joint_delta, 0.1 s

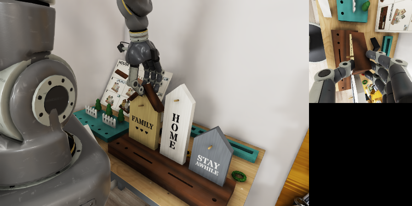R joints -33 3 1 128 -20 41 17, 445 225 274, 25 5 -97, 94 21 25, 29, tips 0 -23 175, 30 22 177, 0 28 179, -30 23 176. Torso joints 802. Base. Camera 41 -315 492, 60 71 -38, 78 -62 8

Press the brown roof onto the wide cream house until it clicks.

R501511500497507503494485t500524490i500487496m500484495r500488498 T499 B500500500
